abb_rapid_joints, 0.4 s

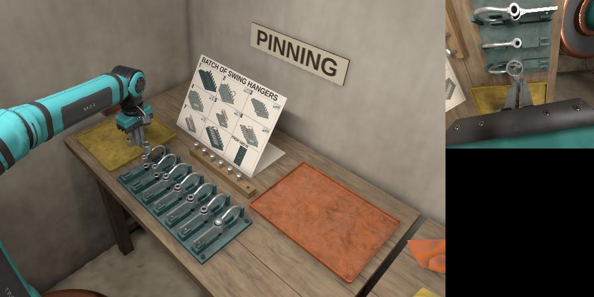R joints -32 -3 106 0 77 -76, 535 295 137, 0 0 -100, -95 -31 0, 4. Base. Camera 258 -609 900, 42 62 -66, 83 -56 0
MoveAbsJ [-31.9,-3.4,105.8,0.1,77.4,-76.2], vmax, fine, tool0;
g_MoveTo 4.4;
Set_base [0.0,0.0,0.0];

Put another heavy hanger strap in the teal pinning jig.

MoveAbsJ [-30.2,-7.4,110.7,-0.1,76.9,-127.8], vmax, fine, tool0;
g_MoveTo 0.5;
Set_base [0.0,-0.1,0.0];
